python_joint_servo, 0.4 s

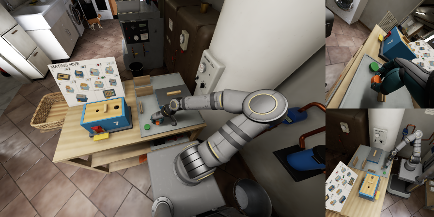R joints 82 44 84 142 -22 22 -55, 340 93 74, 0 -1 -100, 34 94 -1, 18, tips 13 24 104, 18 53 105, 4 54 105. Torso joints 532. Base. Camera 10 141 694, 56 -14 -81, -24 -97 0
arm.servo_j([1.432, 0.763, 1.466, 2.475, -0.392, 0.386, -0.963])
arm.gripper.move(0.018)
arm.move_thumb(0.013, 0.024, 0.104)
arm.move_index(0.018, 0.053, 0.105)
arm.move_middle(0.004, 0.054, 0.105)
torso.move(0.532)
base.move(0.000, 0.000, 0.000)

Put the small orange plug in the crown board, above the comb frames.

arm.servo_j([1.393, 0.660, 1.718, 2.343, -0.258, 0.521, -0.801])
arm.gripper.move(0.002)
arm.move_thumb(0.016, 0.052, 0.093)
arm.move_index(0.017, 0.034, 0.098)
arm.move_middle(0.004, 0.044, 0.101)
